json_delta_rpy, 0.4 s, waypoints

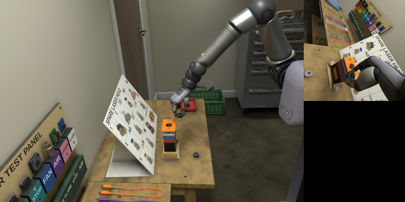R 504 -83 175, 1 0 -100, 91 42 1, 11, tips 13 23 104, 13 54 105, 5 38 53, -9 36 47. Base. Camera 586 770 734, 3 -87 -49, -100 2 -10

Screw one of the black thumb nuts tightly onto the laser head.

{"arm": {"position": {"x": 45.9, "y": -7.1, "z": -3.6}, "rotation": {"roll": -0.1, "pitch": 0.3, "yaw": 14.6}, "grip": 0.00, "thumb": {"thumb_x": 0.9, "thumb_y": 12.3, "thumb_z": -2.9}, "index": {"index_x": 2.0, "index_y": -12.7, "index_z": -3.9}, "middle": {"middle_x": 0.0, "middle_y": 0.0, "middle_z": -0.1}, "ring": {"ring_x": 0.0, "ring_y": 0.0, "ring_z": -0.1}}, "base": {"forward": 0.1, "left": -0.1, "turn_left": 0.0}}
